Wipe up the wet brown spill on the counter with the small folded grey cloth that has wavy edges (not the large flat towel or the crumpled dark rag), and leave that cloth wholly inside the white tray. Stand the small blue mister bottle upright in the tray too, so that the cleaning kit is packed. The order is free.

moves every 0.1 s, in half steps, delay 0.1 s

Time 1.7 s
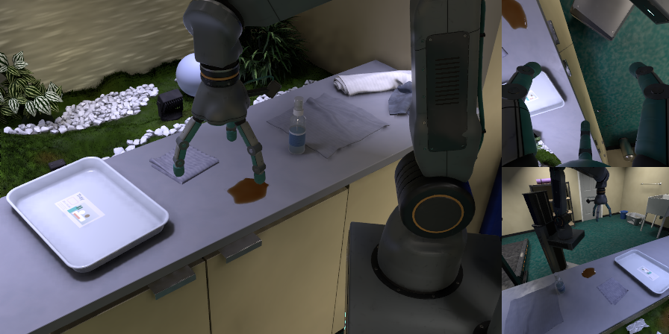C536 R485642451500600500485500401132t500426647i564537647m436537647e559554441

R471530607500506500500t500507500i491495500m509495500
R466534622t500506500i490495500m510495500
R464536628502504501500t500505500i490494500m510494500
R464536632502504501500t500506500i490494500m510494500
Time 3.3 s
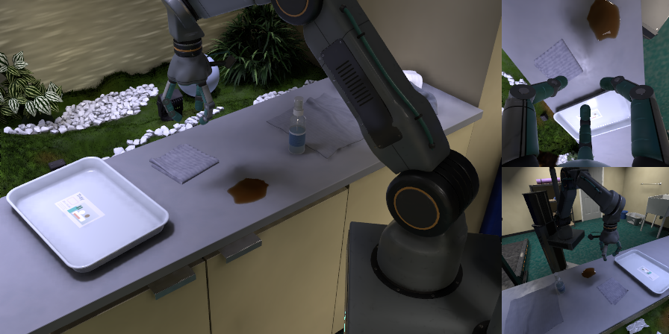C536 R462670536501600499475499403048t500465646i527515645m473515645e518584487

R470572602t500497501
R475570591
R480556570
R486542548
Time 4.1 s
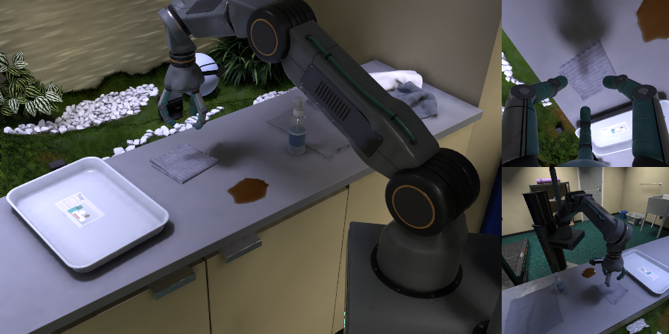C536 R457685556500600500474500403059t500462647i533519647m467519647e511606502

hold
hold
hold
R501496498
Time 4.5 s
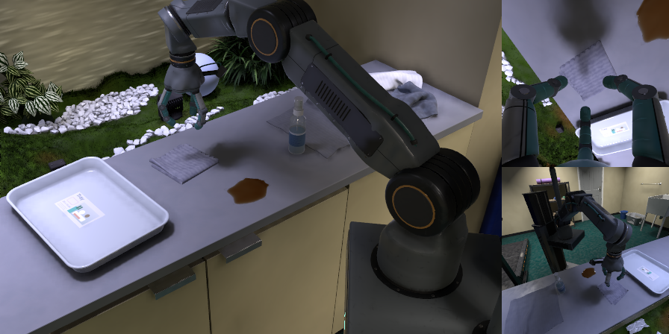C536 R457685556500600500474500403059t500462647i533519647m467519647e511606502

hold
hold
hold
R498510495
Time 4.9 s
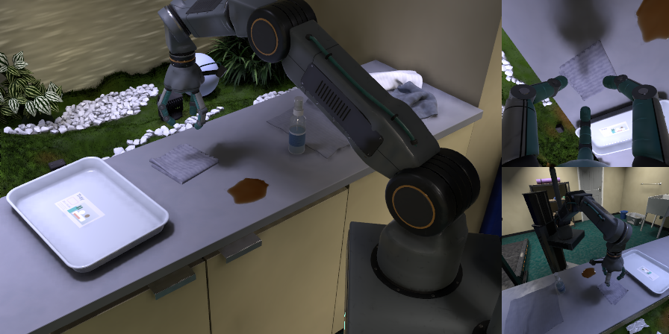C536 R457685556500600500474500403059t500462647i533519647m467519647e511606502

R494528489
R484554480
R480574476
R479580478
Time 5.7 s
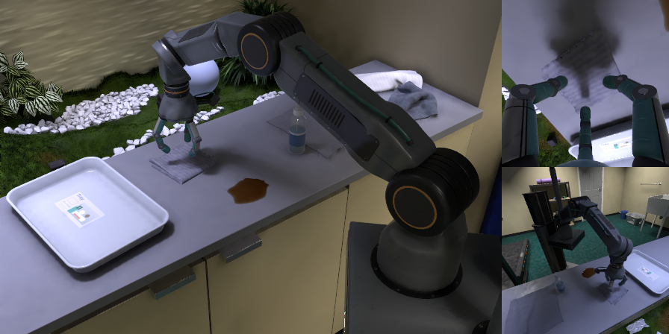C536 R452704552500600500474500403059t500462647i533519647m467519647e506612502

R501538498
R501536498
R501530498
R500520500
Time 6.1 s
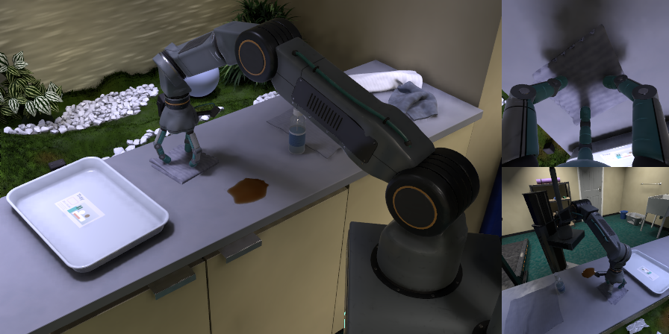C536 R452711552500600500474500403059t500462647i533519647m467519647e505616502

hold
hold
hold
Rt500505500i496498500m504497500
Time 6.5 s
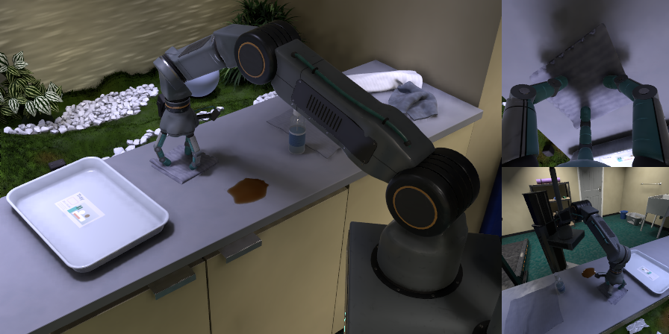C536 R452712552500600500474500403059t500462646i533519647m468519646e505617503

hold
R503502499
Rt500505500i496498500m504498500
Rt500505500i496498500m504498500
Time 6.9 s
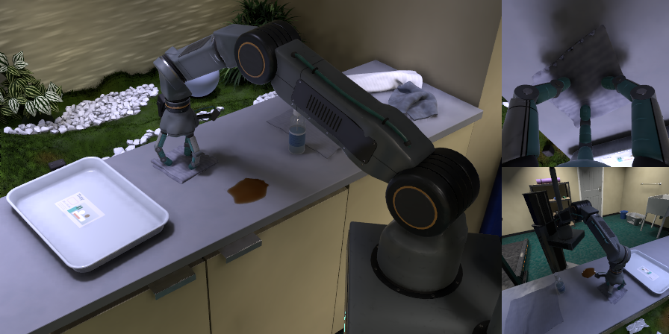C536 R452712552500600500474500403051t500467647i530517646m471517646e505617503

Rt500505500i496498500m504498500
Rt500505500i496497500m504498500
Rt500505500i496497500m504498500
Rt500505500i496497500m504498500
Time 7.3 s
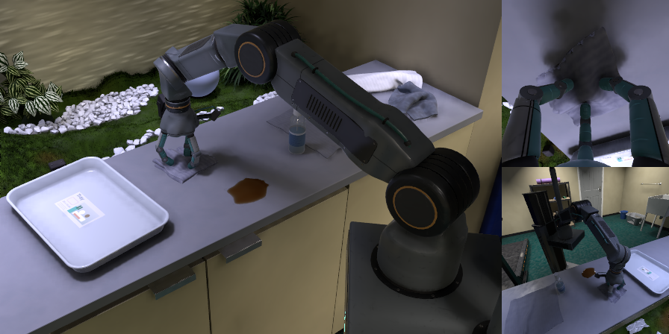C536 R452712552500600500474500403042t500473647i526515646m475515646e505617503

Rt500505500i496498500m504498500
Rt500505500i496498500m504498500
Rt500505500i496498500m504498500
Rt500505500i496498500m499500500
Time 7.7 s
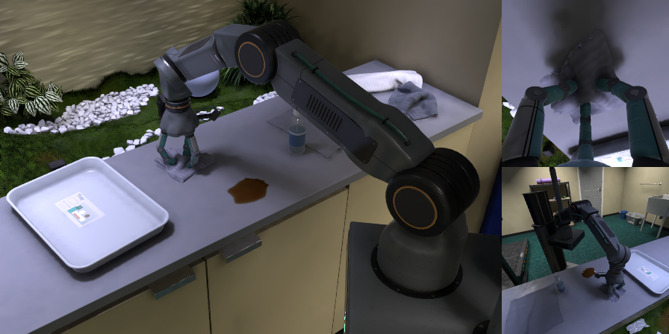C536 R452712552500600500474500403034t500478647i523513647m478513646e505617503

Rt500505500i496497500
Rt500505500i496497500
Rt500505500i496497500
Rt500505500i495497500
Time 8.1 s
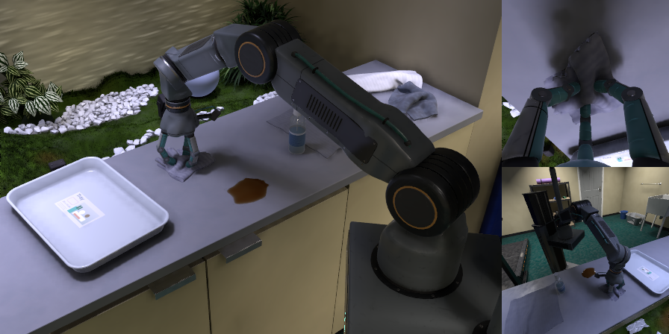C536 R452712552500600500474500403028t500483647i520511647m478513646e505617503

Rt500506500i495497500
Rt500506500i495497500
Rt500507499i494496499
Rt500502499i496497499
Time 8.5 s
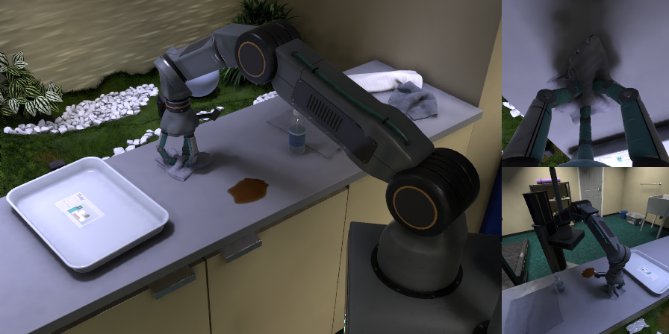C536 R452712552500600500474500403023t500487648i517510648m477513646e505617503

Rt500515492i482489490m515491494
Rt500526483i469481476m530483482
Rt500534475i461476464m538478471
Rt500531477i464477466m533481474
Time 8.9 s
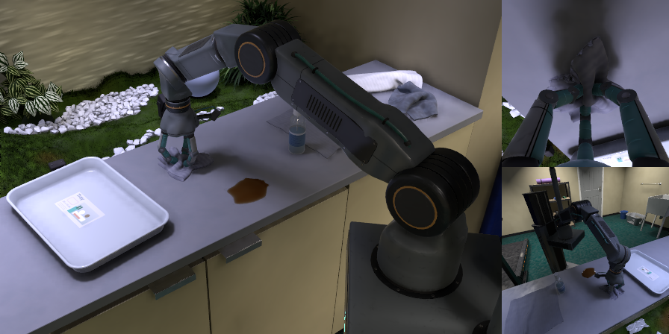C536 R452712552500600500474500403013t500491646i512510646m484509644e505617503

Ri465477467m531482475
Ri465477468
hold
hold
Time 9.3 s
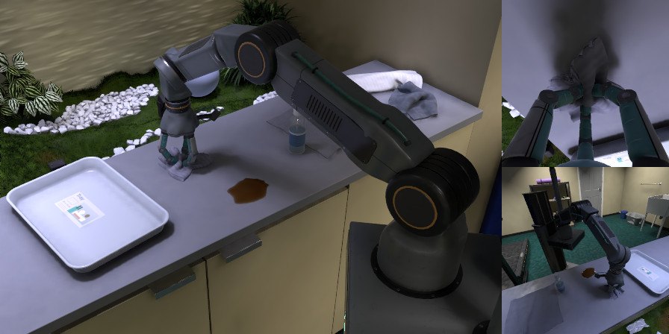C536 R452712552500600500474500403011t500492646i512510645m485509643e505617503

R503488499
R506474496
R509452493
R517436490
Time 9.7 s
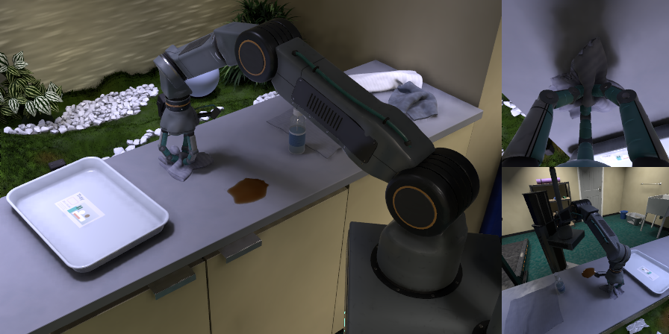C536 R453710551500600500475500403011t500492646i512510645m485509643e505616503

R532430481
R552436468
R577456452
R596478441
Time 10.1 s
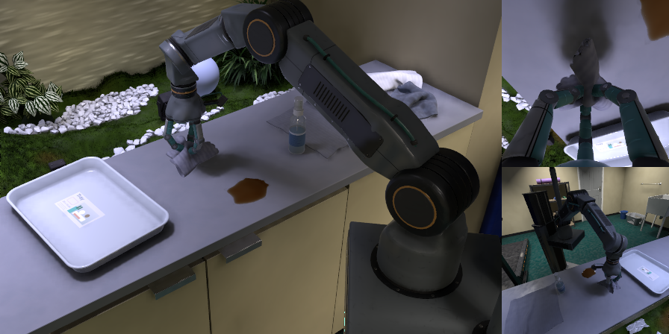C536 R458700548500600500475500403011t500492646i512510645m485509643e509605499

R608494434
R610502433
R604504437
R593504443
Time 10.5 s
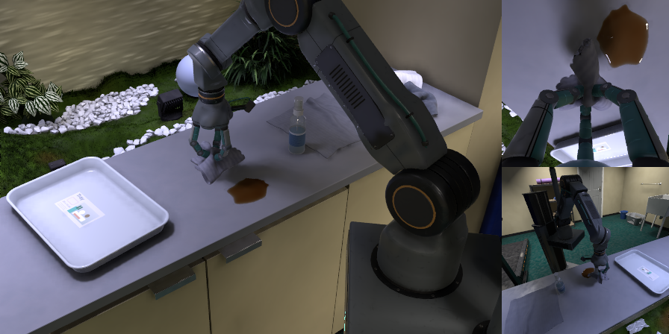C536 R478699535500600500475500403011t500492646i511510645m485509643e521586492

R572502457
R551500467
R529500482
hold
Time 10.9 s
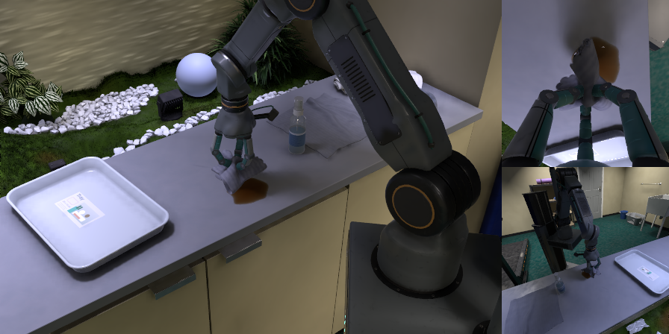C536 R488699529500600500474500403011t500492646i511510645m485509643e526580489

hold
hold
R500498500500502500500
hold
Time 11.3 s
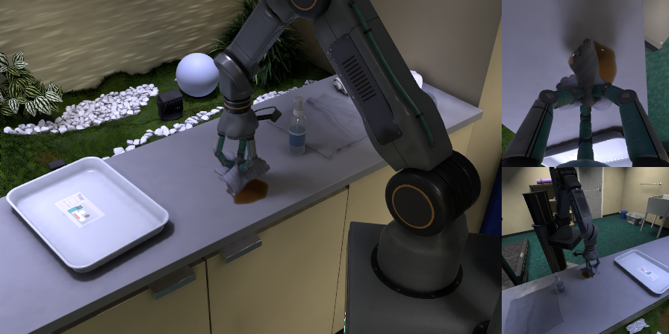C536 R489700529500600500474500403011t500492646i511510645m485509643e526580489

R500506500
R500520500
R501540498
R501558498
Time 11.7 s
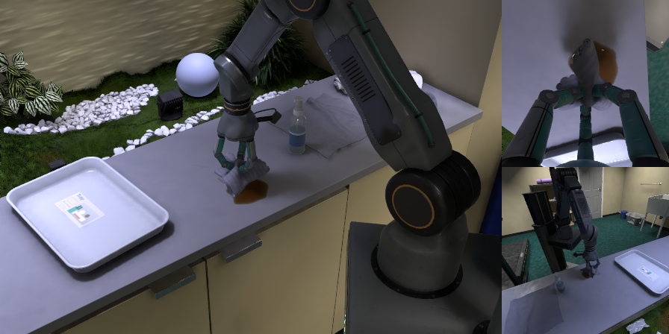C536 R489701529500600500474500404011t500492646i512510645m485509643e526581490

R504562502
R511552511
R529532519
R552516520
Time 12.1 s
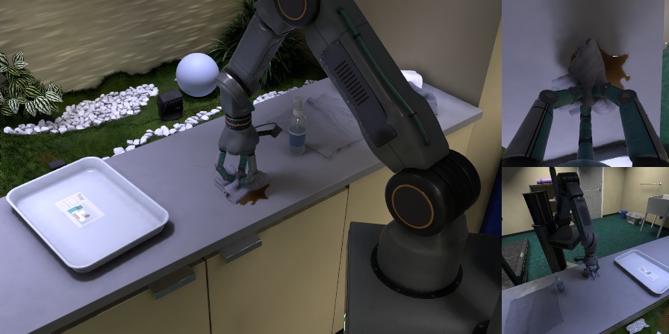C536 R490711530500600500474500404011t500492646i511510645m485509643e522586494

R565504505
R564502477
R542500450
R511502431
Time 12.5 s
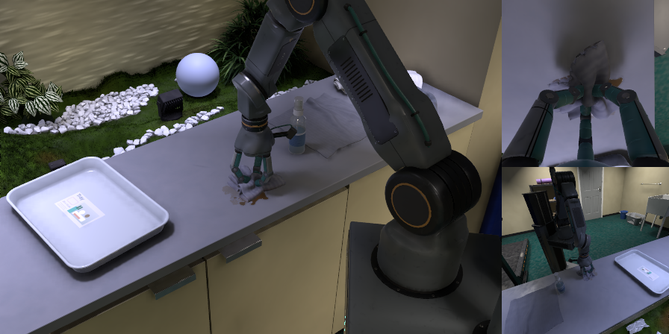C536 R500712528500600500474500404011t500492646i511510645m485509643e527584495

R479500431
R450502442
R435500469
R428500500
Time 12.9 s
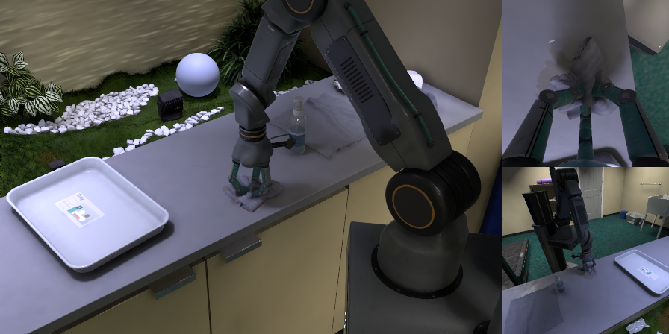C536 R496712519500600500474500404011t500492646i511510645m485509643e525582491

R443500533
R466500560
R499500571
R529500571
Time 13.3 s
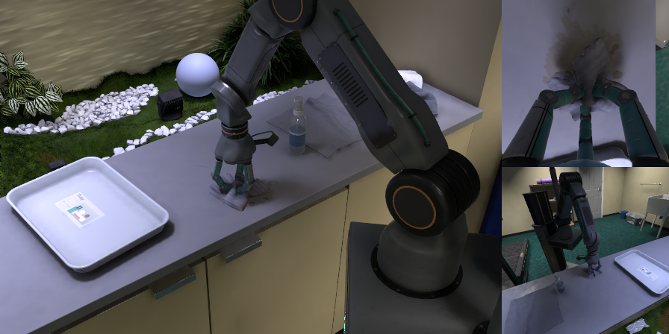C536 R487712526501600500474500404011t500492645i511510645m485509643e520587493

R553500555
R570500536
R573500507
R571500475
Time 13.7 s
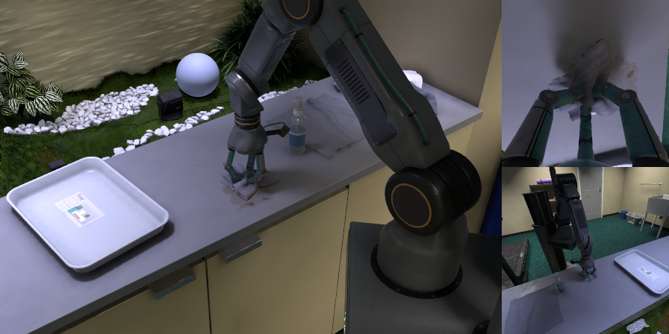C536 R496712533500600500474500404011t500492645i511510645m485509643e525587497

R552500448
R527500429
R497500423
R471500425
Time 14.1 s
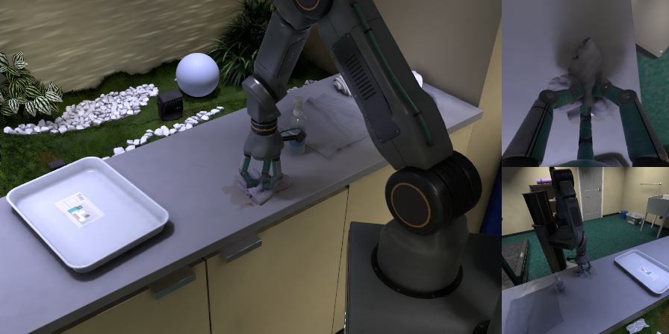C536 R503712525500600500474500404011t500492646i511510645m485509643e529582495

R450500438
R432500454
R426500480
R423500507
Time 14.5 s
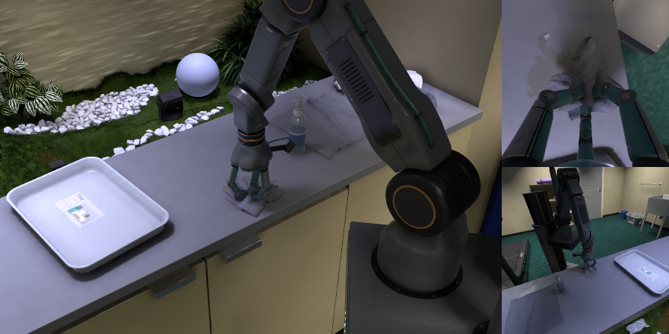C536 R493712516501600500474500404011t500492646i511510645m485509643e522582488

R438500535
R456500558
R483500573
R508500579
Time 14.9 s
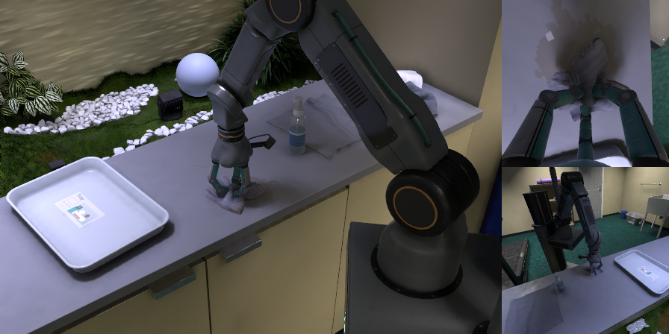C536 R485712522501600500474500404011t500492645i511510645m485509643e519585489

R535500573
R556500563
R571500543
R578500520
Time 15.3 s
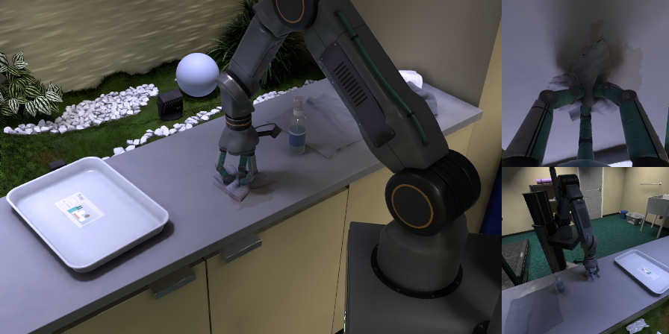C536 R490712533500600500474500404011t500492645i511510645m485509643e522588496

R577500491
R567500463
R544500441
R520500426
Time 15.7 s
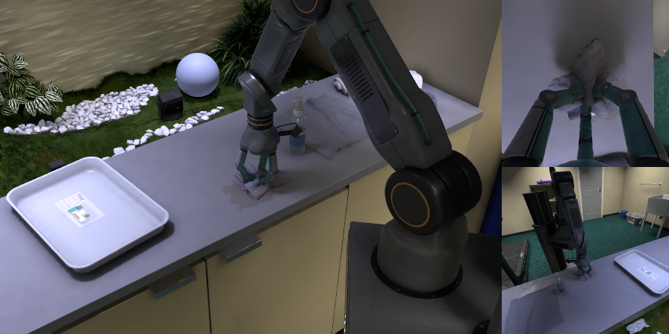C536 R503712530500600500474500404011t500492645i511510645m485509643e529583496

R491500423
R468500426
R447500439
R432500456
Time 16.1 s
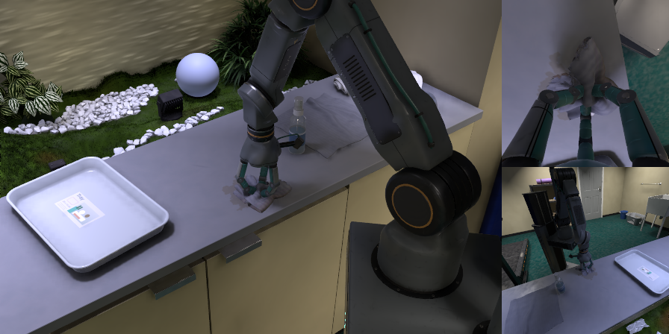C536 R500712519500600500474500404011t500492646i511510645m485509643e527581491

R425500482
R426500510
R438500530
R454500542
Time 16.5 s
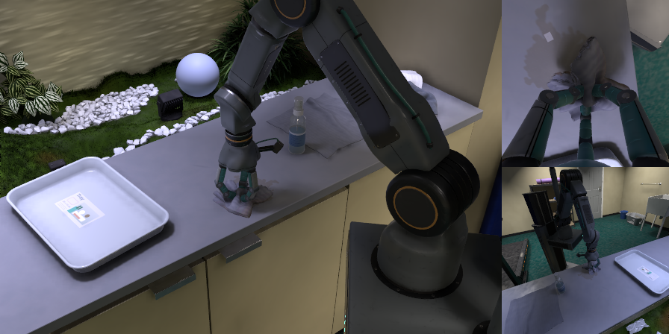C536 R488712517501600500474500404011t500492645i511510645m486509643e520583488

R474500537
R490500524
hold
hold
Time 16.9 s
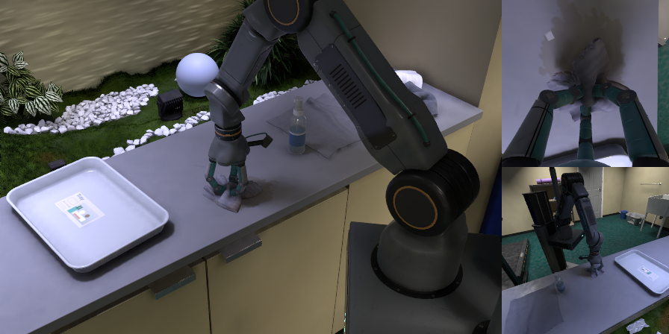C536 R484712522501600500474500404011t500492645i511510645m486509643e518587490

hold
hold
hold
hold
